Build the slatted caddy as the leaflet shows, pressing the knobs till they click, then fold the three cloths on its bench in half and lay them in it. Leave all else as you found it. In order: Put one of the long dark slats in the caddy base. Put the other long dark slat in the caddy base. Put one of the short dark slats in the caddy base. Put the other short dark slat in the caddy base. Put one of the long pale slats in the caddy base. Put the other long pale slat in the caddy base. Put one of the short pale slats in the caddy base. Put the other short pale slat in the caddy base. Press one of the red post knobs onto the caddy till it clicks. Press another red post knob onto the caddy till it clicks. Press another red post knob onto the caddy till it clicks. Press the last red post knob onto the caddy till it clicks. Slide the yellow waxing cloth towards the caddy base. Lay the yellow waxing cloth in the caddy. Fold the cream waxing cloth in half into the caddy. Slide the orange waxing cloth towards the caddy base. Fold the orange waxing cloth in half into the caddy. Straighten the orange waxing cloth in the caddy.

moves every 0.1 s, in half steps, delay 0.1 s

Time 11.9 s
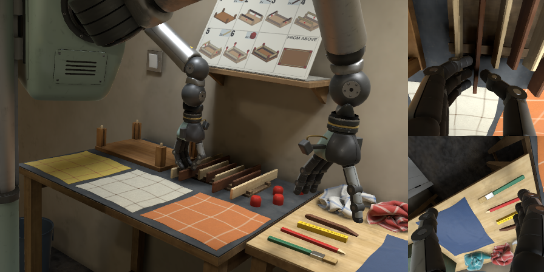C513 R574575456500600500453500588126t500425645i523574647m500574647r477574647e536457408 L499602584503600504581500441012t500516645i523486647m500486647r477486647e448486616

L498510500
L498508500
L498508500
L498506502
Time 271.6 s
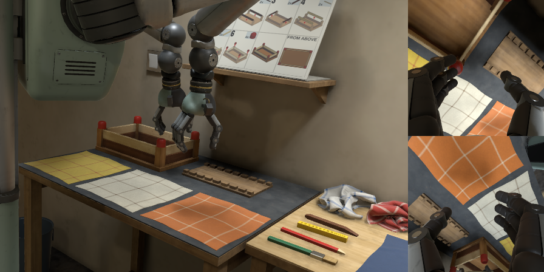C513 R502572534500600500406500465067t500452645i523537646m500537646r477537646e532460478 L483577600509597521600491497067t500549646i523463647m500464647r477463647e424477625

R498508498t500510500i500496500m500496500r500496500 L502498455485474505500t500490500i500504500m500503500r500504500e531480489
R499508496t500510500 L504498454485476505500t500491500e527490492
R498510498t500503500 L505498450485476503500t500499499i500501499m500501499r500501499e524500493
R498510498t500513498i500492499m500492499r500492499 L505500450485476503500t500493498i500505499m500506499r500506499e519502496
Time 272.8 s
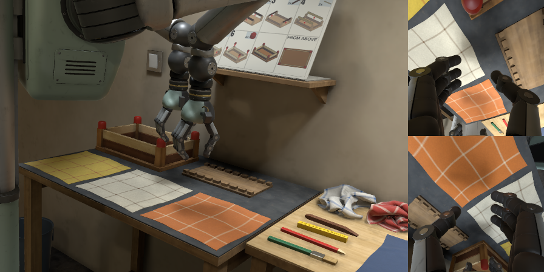C513 R502577534500600500406500465050t500465645i523533647m500533647r477533647e532464479 L485577579500600500594500535049t500534645i523467647m500467646r477468647e433476622

B500500501
B498503507
B495507519
B492512533
B490517546
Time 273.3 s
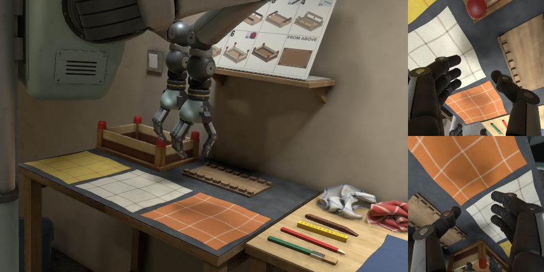C513 R499577538500600500408500461050t500465645i523533647m500533647r477533647e529464487 L480577582500600500592500538049t500535645i523467647m500467646r477467647e423476625

B486521557
B484523564
B482525570
R499498496 B482526572
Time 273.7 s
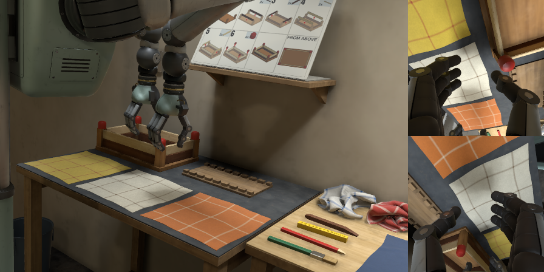C513 R480577555500600500415500448050t500465645i523533647m500533647r477533647e519463507 L454577596500600500585500552049t500535645i523467647m500467646r477467647e395476628

B482526572
B483525571
B484523566
B486520558
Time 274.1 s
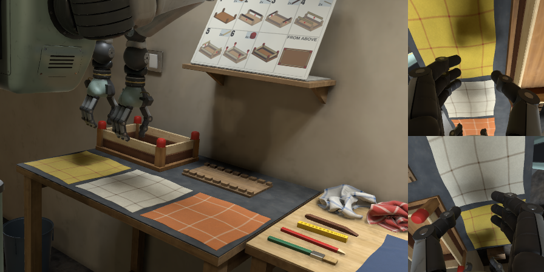C513 R446577574500600500430500429050t500465645i523533647m500533647r477533647e494464540 L411577608500600500570500571049t500535645i523467647m500467646r477467647e341476624

B488517548
B491513536
B495508522
hold
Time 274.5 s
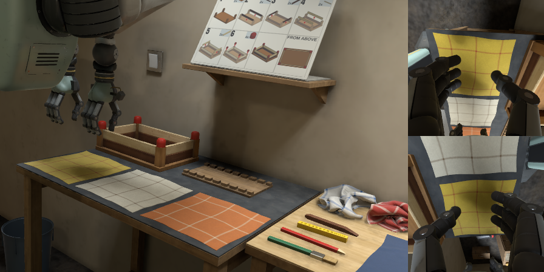C513 R425577580500600500440500420050t500465645i523533647m500533647r477533647e480464551 L386577609501600500560500580049t500535645i523467647m500467646r477467647e319476617

hold
hold
hold
hold
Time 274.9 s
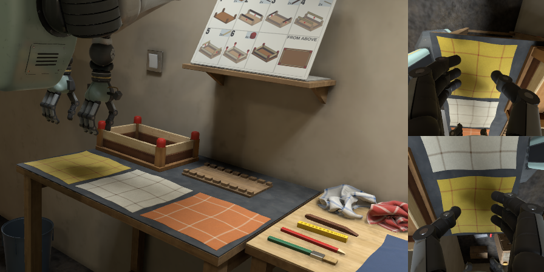C513 R426577581500600500441500420050t500465645i523533647m500533647r477533647e480464552 L386577610500600500560500580049t500535645i523467647m500467646r477467647e319476617

hold
hold
hold
hold
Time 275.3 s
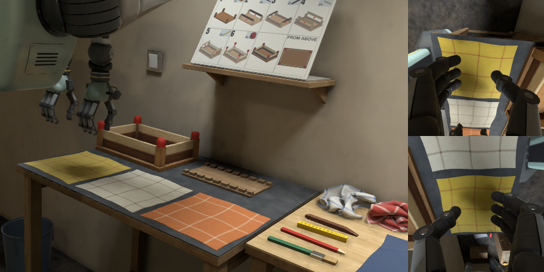C513 R424577581500600500441500419050t500465645i523533647m500533647r477533647e480464552 L385577610500600500559500580049t500535645i523467647m500467646r477467647e319476617

hold
R500510498 L505510497
R500522498500502500500 L507522495
R500536498 L512536494500502500500
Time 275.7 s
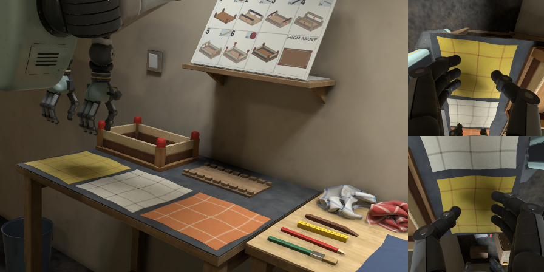C513 R425578581500600500441500419050t500465645i523533647m500533647r477533647e480464552 L386578609500600500559500580049t500535645i523467647m500467646r477467647e319477617

R502544498502502500500 L515544495
R503546497502502500500 L515548497502502500500
R503548497500504500500 L512548494
R500548498 L510546494502502498500
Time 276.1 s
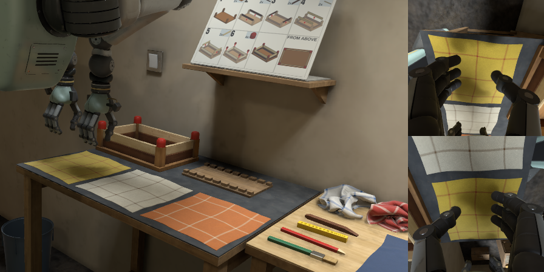C513 R425589581500600500439500421050t500465645i523533647m500533647r477533647e479473555 L389589609500600500561500580049t500535645i523467647m500467646r477467647e325484619

R501548496502502500500 L505546497502504498500
R500548498502502500500 L503548497
R500548498500502500500e488532509 L503548497e516524504
R500544498 L502544498500500500500
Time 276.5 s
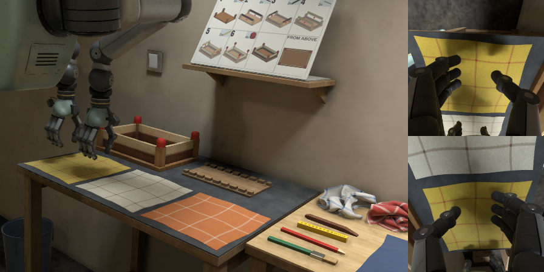C513 R425598581500600500438500422050t500465645i523533647m500533647r477533647e478480556 L390599609500600501562499578049t500535645i523467647m500467646r477467647e328489620

R501538496 L500538498
R501530496 L498530498
R500520498 L501520496
R500510498 L501510496
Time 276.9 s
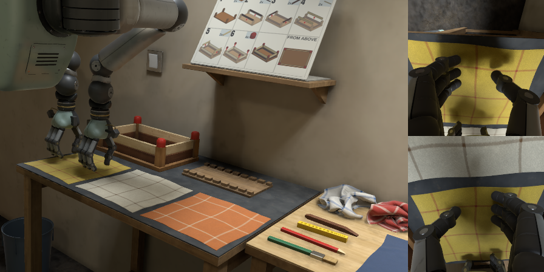C513 R425607581500600500437500422050t500465645i523533647m500533647r477533647e476485557 L390608609500600501562499578049t500535645i523467647m500467646r477467647e330494620

hold
L500498498
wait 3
R500500498
R501502496 L500500498
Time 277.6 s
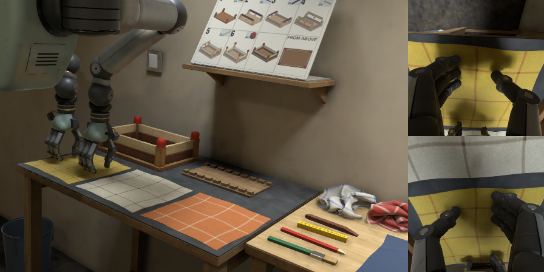C513 R425609581500600500437500422050t500465645i523533647m500533647r477533647e476486557 L390609609500600501562499578049t500535645i523467647m500467646r477467647e330495620

R501504496 L500502498
R500504498 L500504498
R500504498 L501504496
R500504498 L501504496
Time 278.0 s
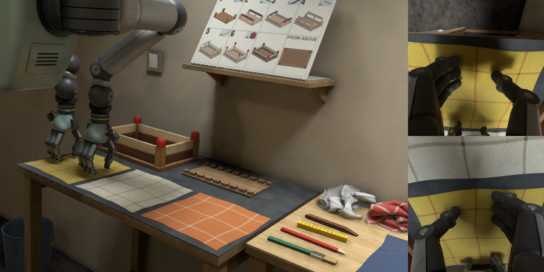C513 R425610581500600500437500422050t500465645i523533647m500533647r477533647e476487558 L390610609500600501562499578049t500535645i523467647m500467646r477467647e330495620

R500504498 L500504498
R500504498 L500502498
R501504496 L500502498
R501504496 L500504498
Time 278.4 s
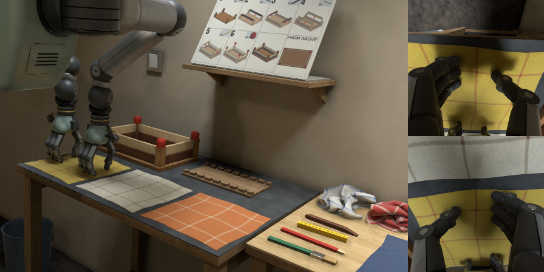C513 R425611581500600500437500422050t500465645i523533647m500533647r477533647e475488558 L390611609500600501562499578049t500535645i523467647m500467646r477467647e331496620

R500502498
hold
hold
Lr500499500
R500500498
